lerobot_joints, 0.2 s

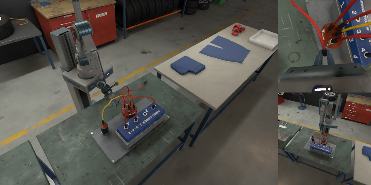R joints 28 28 5 138 -74 -19 -15, 459 -94 150, 43 18 -88, 84 -43 32, 14. Torso joints 569. Base. Camera 1021 -712 1117, -36 60 -71, 84 54 4
{"j1.pos": 28.5, "j2.pos": 27.8, "j3.pos": 4.8, "j4.pos": 138.3, "j5.pos": -73.6, "j6.pos": -18.7, "j7.pos": -15.3, "grip.pos": 13, "t1.pos": 569.2, "forward.pos": 0.0, "left.pos": 0.0, "turn_left.pos": 0.0}

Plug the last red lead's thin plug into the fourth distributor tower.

{"j1.pos": 33.3, "j2.pos": 28.9, "j3.pos": 5.8, "j4.pos": 136.7, "j5.pos": -74.7, "j6.pos": -25.4, "j7.pos": -10.7, "grip.pos": 0, "t1.pos": 569.2, "forward.pos": 0.0, "left.pos": 0.0, "turn_left.pos": 0.0}
